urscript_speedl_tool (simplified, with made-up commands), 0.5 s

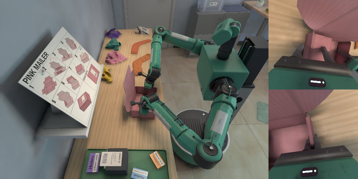R 29 902 904, -38 92 5, 14 0 99, 8. L -7 846 673, -33 87 37, 12 -35 93, 66. Base. Camera 1734, -3 70 72, 100 5 0

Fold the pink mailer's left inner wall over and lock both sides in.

right: speedl(in_tool([-0.001, 0.000, -0.001, 0.00, 0.00, 0.00]), a=5)
right: rq_move(254)
left: speedl(in_tool([-0.029, -0.010, 0.072, 0.60, 0.00, 0.22]), a=5)
left: rq_move(130)
set_base([0.000, 0.001, 0.004])
